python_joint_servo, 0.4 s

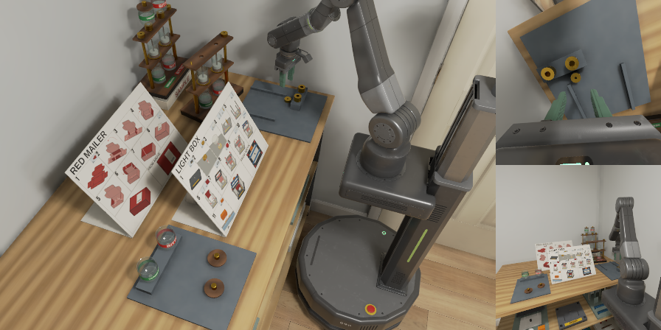R joints 25 41 89 0 49 -7, 475 -267 116, 0 0 -100, 31 95 0, 44. Torso joints 534. Base. Camera 162 1042 1165, 22 -61 -76, -94 -34 0
arm.servo_j([0.438, 0.718, 1.557, 0.000, 0.863, -0.123])
arm.gripper.move(0.044)
torso.move(0.534)
base.move(0.000, 0.000, 0.000)

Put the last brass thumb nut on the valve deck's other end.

arm.servo_j([0.445, 0.820, 1.608, -0.009, 0.715, -0.132])
arm.gripper.move(0.045)
